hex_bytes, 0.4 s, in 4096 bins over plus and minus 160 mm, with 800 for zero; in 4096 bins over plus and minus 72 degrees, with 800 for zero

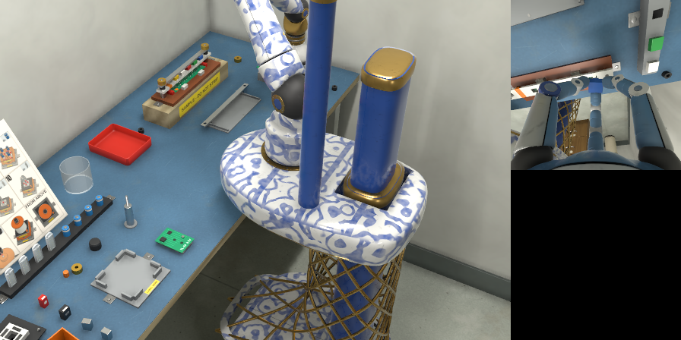R 120 1168 1813, 0 100 1, 95 0 31, 19, tips 0 -19 146, 16 10 146, -12 7 146. Base. Camera 1275, 0 64 77, 100 0 0

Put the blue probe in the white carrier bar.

7317F08177FA806BCCF8B800800800800800800800800800800800800
